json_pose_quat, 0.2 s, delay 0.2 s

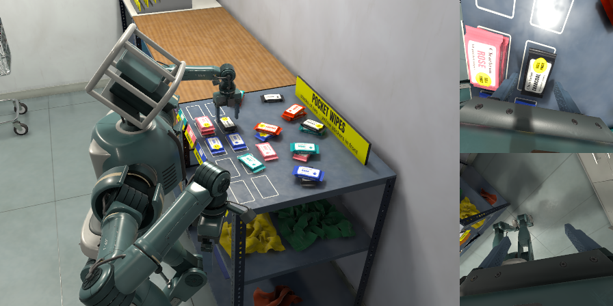R 278 -333 249, -1 0 -100, -9 -100 0, 110. L 255 597 42, 0 0 -100, 91 42 0, 73. Base. Camera 355 -1083 1065, -4 81 -58, 100 6 1
{"right": {"position": [0.278, -0.333, 0.249], "rotation": [0.000, -0.999, 0.047, 0.004], "gripper": 0.110}, "left": {"position": [0.255, 0.597, 0.042], "rotation": [0.002, 0.540, 0.842, 0.000], "gripper": 0.073}, "base": [0.000, 0.000, 0.000]}

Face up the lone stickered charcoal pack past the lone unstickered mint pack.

{"right": {"rotation": [0.000, -0.999, 0.047, 0.003]}, "left": {"position": [0.254, 0.599, 0.015], "rotation": [0.008, 0.543, 0.840, -0.001]}}
